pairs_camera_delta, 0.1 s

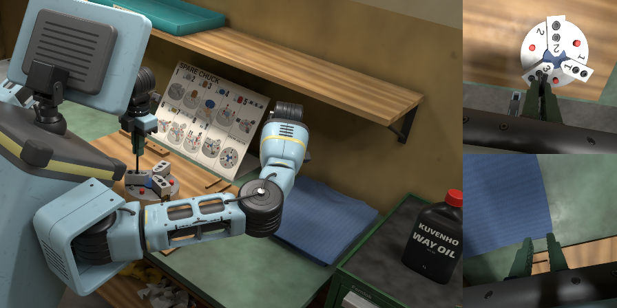R 120 84 1344, -11 86 50, -65 32 -69, 22. L -262 -10 1376, -9 85 52, 74 41 -53, 6. Base. Camera 893, 11 -86 -50

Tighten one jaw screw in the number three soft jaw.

R: position x=+0 y=+0 z=+0 | L: position x=+1 y=+2 z=-1 rotation rx=-3.2 ry=+24.5 rz=+14.3 grip=-6 | base forward=+0 left=+0 turn_left=+0.0
